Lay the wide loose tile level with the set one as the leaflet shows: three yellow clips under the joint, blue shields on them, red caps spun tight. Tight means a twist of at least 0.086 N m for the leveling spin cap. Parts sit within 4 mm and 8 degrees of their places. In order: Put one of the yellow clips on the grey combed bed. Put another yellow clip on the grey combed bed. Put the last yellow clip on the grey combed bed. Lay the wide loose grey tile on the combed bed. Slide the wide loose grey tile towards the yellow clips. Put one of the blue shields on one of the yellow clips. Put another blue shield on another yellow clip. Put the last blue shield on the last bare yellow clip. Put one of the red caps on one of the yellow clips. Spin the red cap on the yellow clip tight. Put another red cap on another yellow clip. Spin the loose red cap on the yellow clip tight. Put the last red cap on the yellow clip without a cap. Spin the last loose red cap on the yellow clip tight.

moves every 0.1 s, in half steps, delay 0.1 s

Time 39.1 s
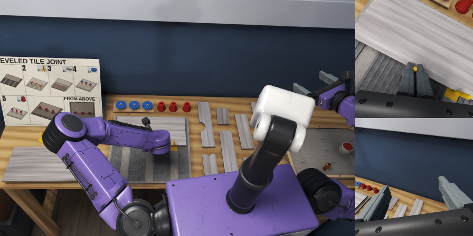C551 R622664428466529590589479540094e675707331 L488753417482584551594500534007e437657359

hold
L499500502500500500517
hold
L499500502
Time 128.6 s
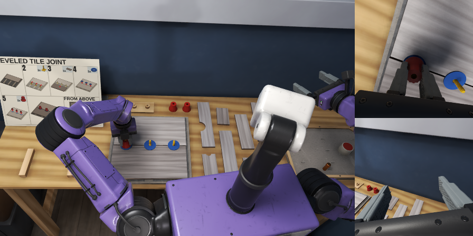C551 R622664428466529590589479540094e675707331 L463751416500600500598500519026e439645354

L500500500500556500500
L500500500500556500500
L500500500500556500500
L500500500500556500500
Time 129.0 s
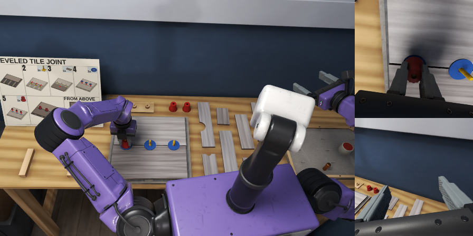C551 R622664428466529590589479540094e675707331 L463751416500600500599500490026e438645354

L500500500502556501500
L500500500500556500500
L500500500500556500500
L500500500500556500500
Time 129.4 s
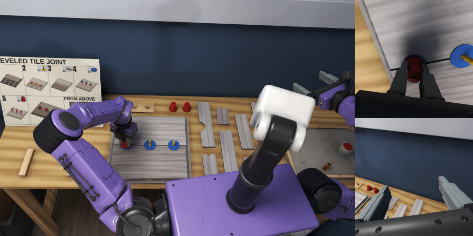C551 R622664428466529590589479540094e675707331 L463751416500600500592500460026e437646353

L499500502502556501500
L499500502502556501500
L499500502500556500500
L500500500502552501500
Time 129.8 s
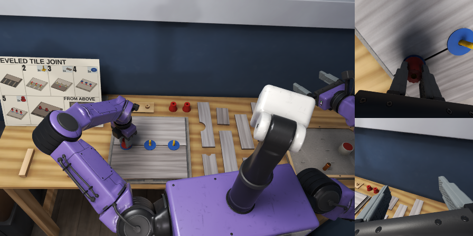C551 R622664428466529590589479540094e675707331 L463751416500600500576500435026e436647353

L500500500500540500500
L500500500500498500500
hold
hold
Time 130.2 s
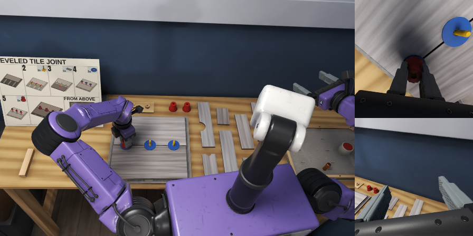C551 R622664428466529590589479540094e675707331 L463751416500600500565500424026e436648353

hold
hold
L500500500500496500516
hold
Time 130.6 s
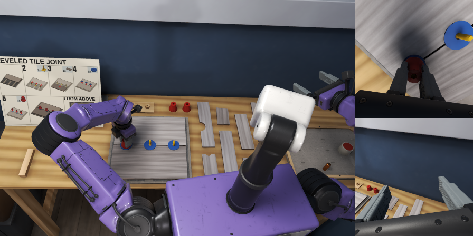C551 R622664428466529590589479540094e675707331 L463751416500600500569500428027e436648353

hold
hold
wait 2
L502470501
L506442508501498498503
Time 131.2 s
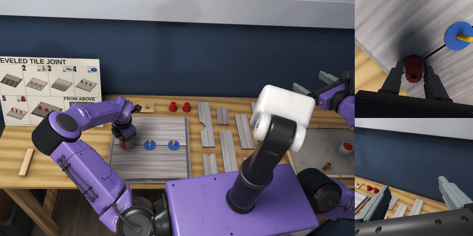C551 R622664428466529590589479540094e675707331 L463751416500600500570500429042e436648353

L531436535511490494500
L558452561519482487505
L580478585526474485500
L591492597528472482508
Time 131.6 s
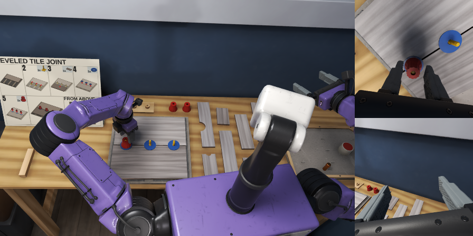C551 R622663428466529590589479540094e675707331 L466743420502600505573502431042e436645351

L594498602531470482500e536514550
L597498602533470481500e541514551
L597496602534468479500e548512552
L597496602534468479504
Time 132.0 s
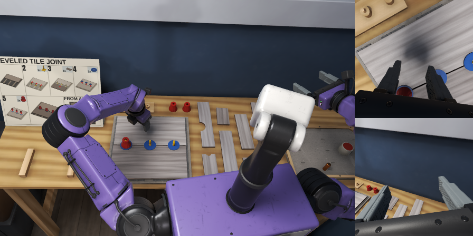C551 R622664428467529590589479540094e675707331 L480742435509598520583504444050e441647358

L594498602533468481500
L596498603533470481500
L594500605533470481500
L593502604533470481500
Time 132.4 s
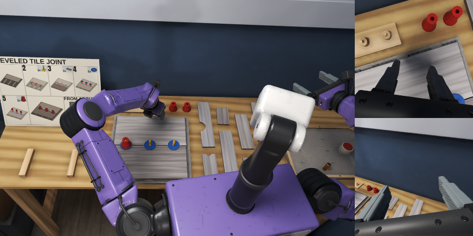C551 R622664428467529590589479540094e675707331 L495742450514592538591503459054e450649367

L579518595527476484500
L561532582519482487500
L538534554512490492500
L521522531
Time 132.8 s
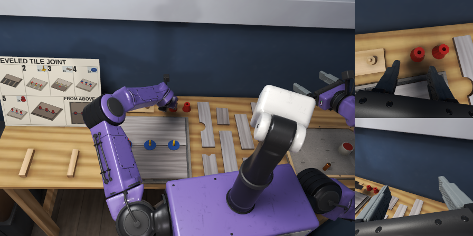C551 R622664428467529590589479540094e675707331 L507744465515584552596500472054e462654375

hold
hold
L500500500
hold
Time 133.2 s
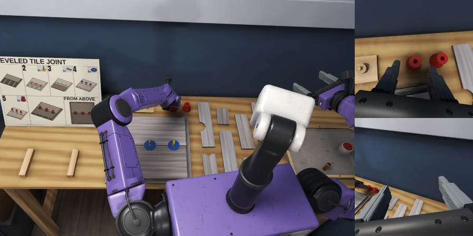C551 R622664428467529590589479540094e675707331 L510746469516582555597499474054e465657377

hold
hold
L503514508502502501500
L508526518502502501489
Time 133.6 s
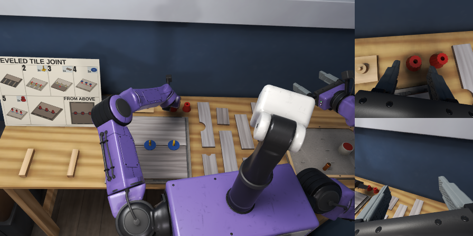C551 R622664428466529590589479540094e675707331 L510746469516582555597499474054e465657377

L512540526
L511544530
L508542528
L507534522
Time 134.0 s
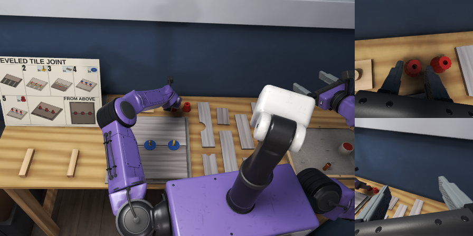C551 R622664428467529590589479540094e675707331 L512752473516582555596500474043e468662379

L504522514
hold
hold
L499500502500500500479
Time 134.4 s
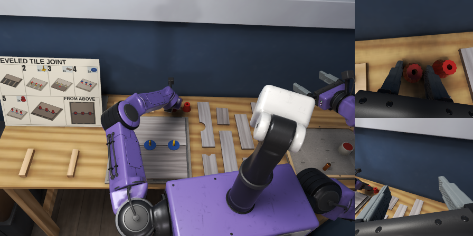C551 R622664428467529590589479540094e675707331 L512756475516582555596500473043e470667381

hold
hold
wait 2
L500500500500500500495
hold
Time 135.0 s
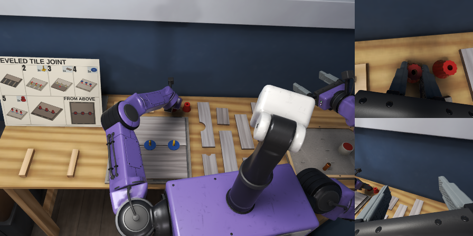C551 R622664428466529590589479540094e675707331 L512756475516582555596500473026e470668381

hold
L500466497e498474496
L496436489e489446485
L481420457e469412468
L467428419e454396452
L453448386
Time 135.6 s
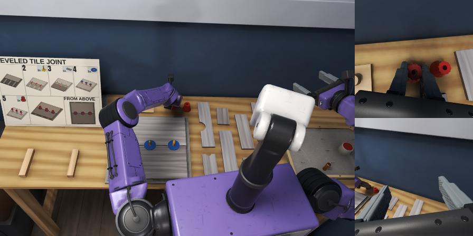C551 R622664428466529590589479540094e675707331 L512749474516582556596500473026e468661379

L448462371
L444472362
L443476361
L443478358
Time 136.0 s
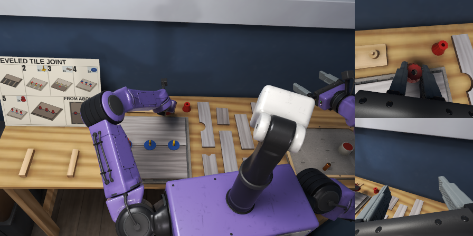C551 R622664428466529590589479540094e675707331 L504741456515581556596500473026e460645370

L443478358
L443478358
L446482364
L454498384
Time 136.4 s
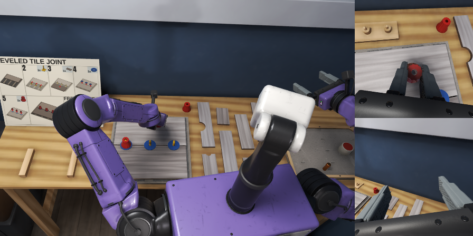C551 R622664428466529590589479540094e675707331 L495737435515582556596500474026e448636355

L468516412499502502500
L482522445
hold
L496510489500500500500
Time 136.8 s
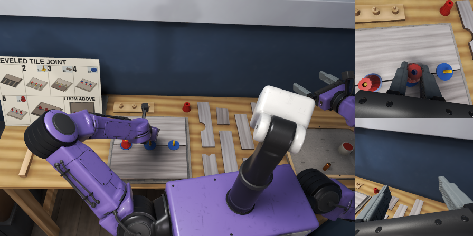C551 R622663428466529590589479540094e675707331 L488738420515582556596500473026e438636344

hold
hold
hold
hold
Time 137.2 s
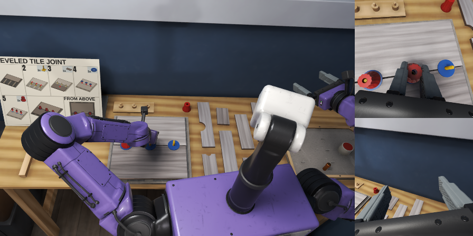C551 R622664428466529590589479540094e675707331 L488739418515582556596500473026e437637343

L501504498
L501508498498500499500
L500512497
L498514499
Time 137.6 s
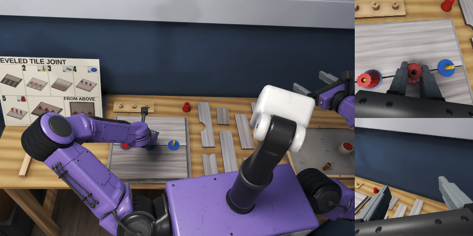C551 R622664428466529590589479540094e675707331 L488740418516582555596500473026e436638343

L498516499
L500516500
L500516500
L500516500
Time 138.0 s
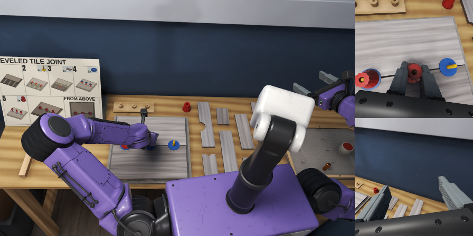C551 R622664428466529590589479540094e675707331 L488742418516582555596499473026e436640344

L500516500
L500516500
L500516500
L500516500
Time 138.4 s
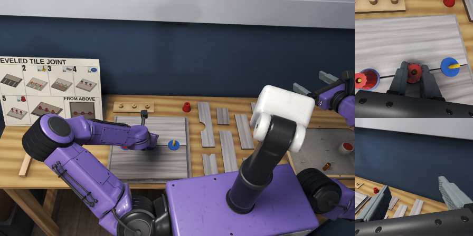C551 R622664428466529590589479540094e675707331 L488745418516582555596499473026e435642346

L500516500
L500516500
hold
L500500500
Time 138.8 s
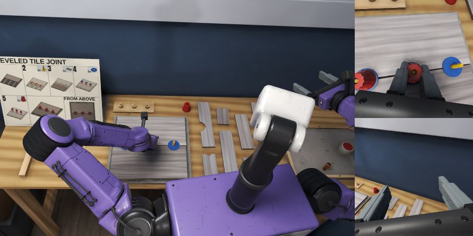C551 R622664428466529590589479540094e675707331 L488747418516582555596500473026e434644347

hold
L500500500
hold
hold
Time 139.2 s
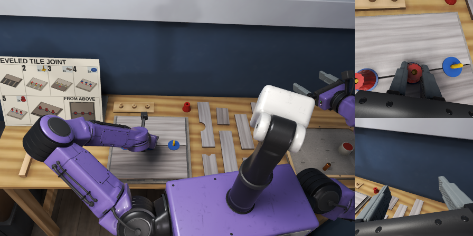C551 R622664428466529590589479540094e675707331 L488747418516582555596500473026e434644347

hold
L500500500500500500515
L500500500500500500511
hold
L500502497492496501500
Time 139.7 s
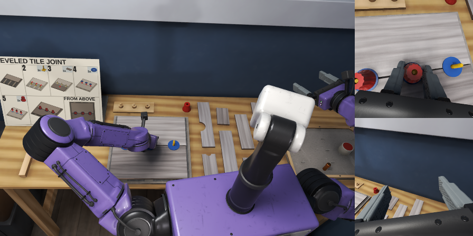C551 R622664428467529590589479540094e675707331 L488747418516582555596500473037e434644347

L500504497479492503500
L498506496466488505500
L498506499458486509500
L498504499455484509500
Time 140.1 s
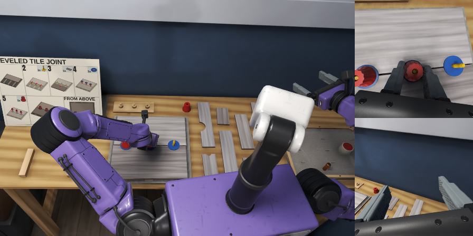C551 R622663428467529590589479540094e675707331 L488748417512588546597498477037e439640350

L500502500454484508500
L501502496452484506500
L501504493449484507500
L502502491452486506500
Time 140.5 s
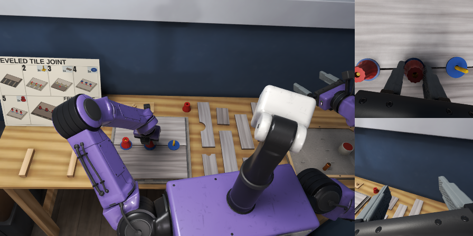C551 R622664428467529590589479540094e675707331 L487748418505597525599499486037e451634356

L504502493455486506500
L505500494466460503500e526516531
L503500497479424500500e529502522
L501500498490390499500
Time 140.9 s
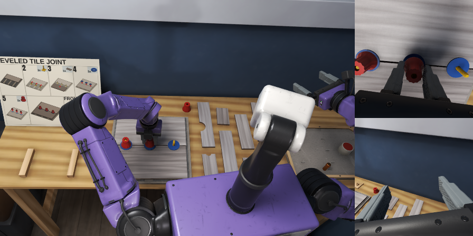C551 R622664428467529590589479540094e675707331 L488749417500600503600500499037e452639361

L498500499496372499500
L498500499498364499500e531480503
L500500500500362500500
L500500500500362500500
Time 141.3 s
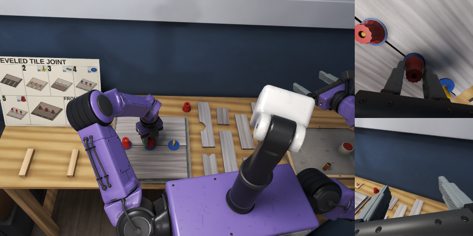C551 R622664428467529590589479540094e675707331 L488749416500600500580500561037e456637363

L500498500499362502500
L498500499499362502500
L500500500499362502500e547480504
L500500500500362500500
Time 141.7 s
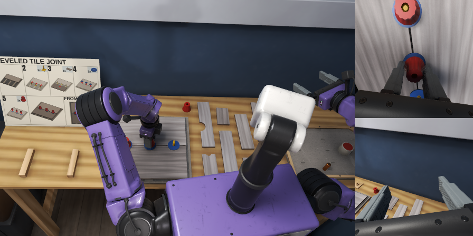C551 R622664428467529590589479540094e675707331 L488749416500600500518500598037e462634363

L500498500500362500500
L500498500500362500500
L498500499499362502494e536490502
L500500500500392500500
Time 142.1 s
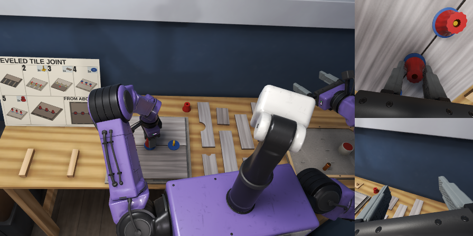C551 R622664428467529590589479540094e675707331 L488748416500600500448500585037e469631363

L500500500500434500489
L500500500
L500500500500496500500
L498500499500534500500
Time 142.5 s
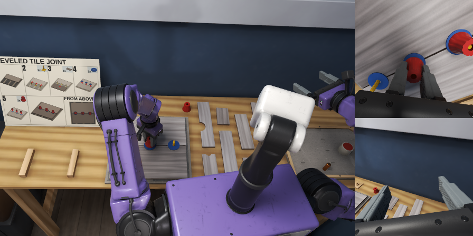C551 R622664428467529590589479540094e675707331 L488748417500600500420500560028e473630363

L498500499500580500495
L500500500500620500500
L500502500500642500500
L500502500500650500500
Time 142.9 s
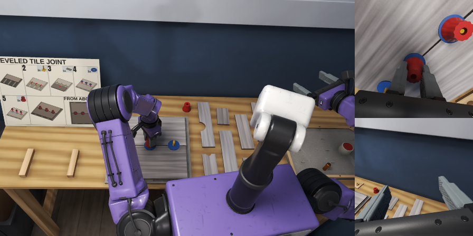C551 R622664428466529590589479540094e675707331 L488748417500600500450500586028e469631363

L500500500500652500500e454520498
L500500500500652500500
L500500500501652498500
L500502500501652498500
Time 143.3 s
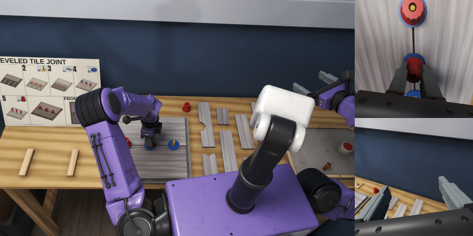C551 R622664428466529590589479540094e675707331 L488749417499600500527500596028e462635363

L500502500500652497500e463522497
L500500500500652500500
L500500500500652500500
L501500498500654500500
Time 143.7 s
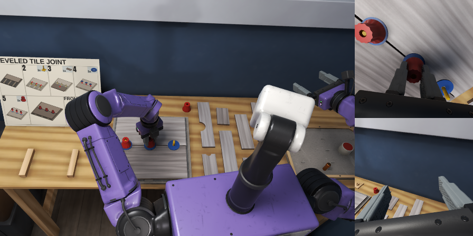C551 R622664428466529590589479540094e675707331 L488749417500600500588500547028e456638363

L500502497498654499500
L500502497498654499500e476520498
L498502499498652499500
L500500500498652499500
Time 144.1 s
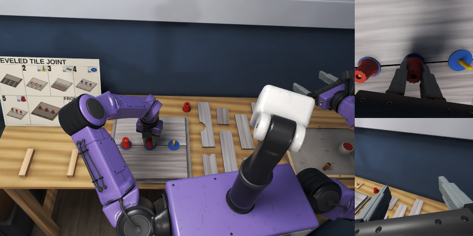C551 R622664428466529590589479540094e675707331 L488749417500600500595500467028e451641362

L498500499498652499500
L500502497500652500500e481516497
L500502497500652500500
L500502497500654500500
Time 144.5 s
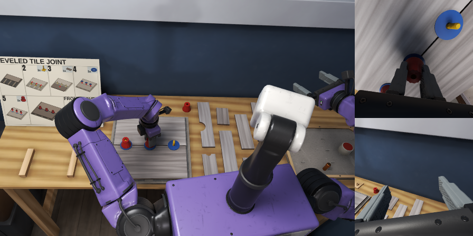C551 R622664428466529590589479540094e675707331 L488749417500600501542501409028e448644362

L498502499498654499500e490512499
L498502499498654499500
L498502499497652500500
L498502499499652502500
